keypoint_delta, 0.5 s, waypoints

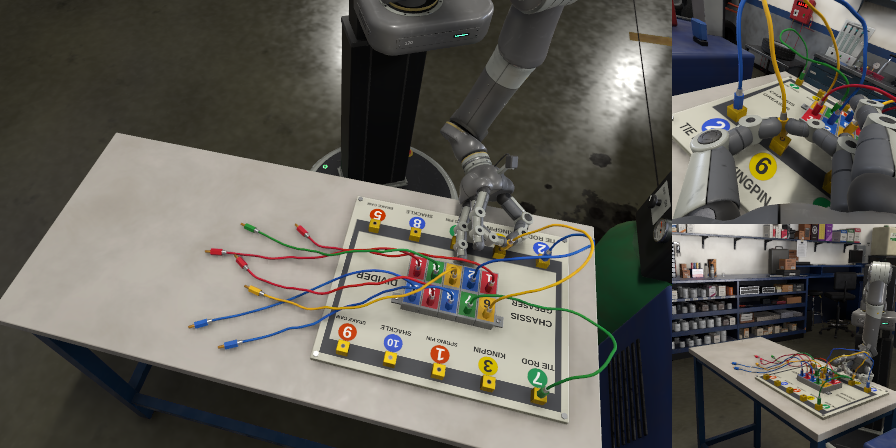R 343 860 539, 21 16 -96, -93 -28 -25, 4, tips 0 -15 158, 30 94 176, 0 12 161, -30 95 176. Base. Camera 919, 0 83 56, 100 0 0

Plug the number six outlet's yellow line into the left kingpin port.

R490506504495499498503501500t500516490i500500500m500474481r500501499 B500500500
